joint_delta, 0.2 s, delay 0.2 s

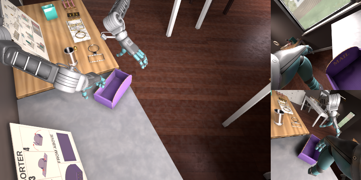R joints 30 23 -41 81 -107 87 94, 459 -95 952, 1 1 -100, -46 89 0, 70, tips 15 4 124, 21 89 126, 4 89 125, -12 89 122. L joints -14 21 -36 120 -30 -78 67, 379 158 937, 9 3 -100, -91 -41 -10, 96, tips 15 37 106, 21 -130 107, 4 -130 108, -13 -131 104. Torso joints 545. Base. Camera 924 -209 1607, -46 36 -81, 53 84 7

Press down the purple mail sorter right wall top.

R503499499496504505496501t500500500i500500500m500501500r500500500 L501499500499500499499500t500500500i500500500m500500500r500500499
